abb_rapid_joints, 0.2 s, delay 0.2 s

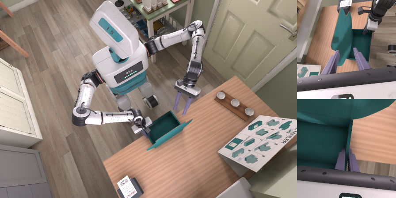R joints 118 24 -127 107 89 -56 81, 500 -108 823, 31 0 -95, 0 -100 0, 9. L joints 133 45 -113 95 127 -60 -30, 530 119 1074, 34 -50 -80, -93 -32 -19, 50. Torso joints 260. Base. Camera 742 -133 1954, -39 14 -91, 53 84 -9
T_ROB_R: MoveAbsJ [117.8,23.6,-126.7,107.3,89.4,-56.3,81.0], vmax, fine, tool0;
T_ROB_R: g_MoveTo 8.9;
T_ROB_L: MoveAbsJ [133.0,45.2,-113.0,95.4,126.7,-60.3,-30.4], vmax, fine, tool0;
T_ROB_L: g_MoveTo 50.2;
Set_torso [260.1];
Set_base [0.0,0.0,0.0];

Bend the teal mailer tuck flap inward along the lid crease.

T_ROB_R: g_MoveTo 6.8;
T_ROB_L: MoveAbsJ [126.3,30.2,-106.6,65.8,132.5,-80.2,-55.7], vmax, fine, tool0;
Set_base [0.2,0.0,0.0];
